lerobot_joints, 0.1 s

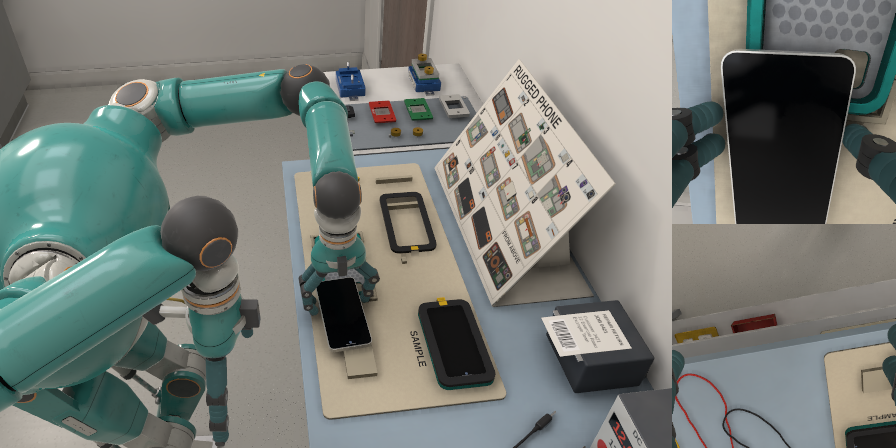R joints 59 123 -3 116 -50 101 127, 343 -358 210, 0 0 -100, 0 100 0, 126, tips 0 -75 146, 12 74 147, -12 74 147. L joints 126 30 -81 87 -80 86 95, 472 -73 28, 1 0 -100, 98 19 1, 76, tips 0 46 145, 12 -46 146, -12 -47 147. Torso joints 374. Base. Camera 482 -786 834, -2 75 -66, 100 1 -1
{"right_j1.pos": 59.1, "right_j2.pos": 123.5, "right_j3.pos": -3.1, "right_j4.pos": 116.3, "right_j5.pos": -49.7, "right_j6.pos": 100.9, "right_j7.pos": 127.3, "right_grip.pos": 100, "right_thumb_x.pos": 0.0, "right_thumb_y.pos": -74.9, "right_thumb_z.pos": 145.6, "right_index_x.pos": 11.5, "right_index_y.pos": 73.6, "right_index_z.pos": 146.7, "right_middle_x.pos": -11.5, "right_middle_y.pos": 73.6, "right_middle_z.pos": 146.7, "left_j1.pos": 126.1, "left_j2.pos": 30.3, "left_j3.pos": -80.9, "left_j4.pos": 87.1, "left_j5.pos": -79.6, "left_j6.pos": 86.3, "left_j7.pos": 94.8, "left_grip.pos": 60, "left_thumb_x.pos": 0.0, "left_thumb_y.pos": 46.3, "left_thumb_z.pos": 145.3, "left_index_x.pos": 11.5, "left_index_y.pos": -46.5, "left_index_z.pos": 146.4, "left_middle_x.pos": -11.5, "left_middle_y.pos": -46.8, "left_middle_z.pos": 146.8, "t1.pos": 373.7, "forward.pos": 0.0, "left.pos": 0.0, "turn_left.pos": 0.0}

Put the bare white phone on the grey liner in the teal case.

{"right_j1.pos": 59.1, "right_j2.pos": 123.5, "right_j3.pos": -3.1, "right_j4.pos": 116.3, "right_j5.pos": -49.7, "right_j6.pos": 100.9, "right_j7.pos": 127.2, "right_grip.pos": 100, "right_thumb_x.pos": 0.0, "right_thumb_y.pos": -74.9, "right_thumb_z.pos": 145.6, "right_index_x.pos": 11.5, "right_index_y.pos": 73.6, "right_index_z.pos": 146.8, "right_middle_x.pos": -11.5, "right_middle_y.pos": 73.6, "right_middle_z.pos": 146.8, "left_j1.pos": 126.1, "left_j2.pos": 30.4, "left_j3.pos": -80.9, "left_j4.pos": 87.1, "left_j5.pos": -79.6, "left_j6.pos": 86.3, "left_j7.pos": 94.8, "left_grip.pos": 56, "left_thumb_x.pos": 0.0, "left_thumb_y.pos": 46.1, "left_thumb_z.pos": 145.3, "left_index_x.pos": 11.5, "left_index_y.pos": -41.5, "left_index_z.pos": 146.4, "left_middle_x.pos": -11.5, "left_middle_y.pos": -41.8, "left_middle_z.pos": 146.8, "t1.pos": 373.7, "forward.pos": 0.0, "left.pos": 0.1, "turn_left.pos": 0.0}
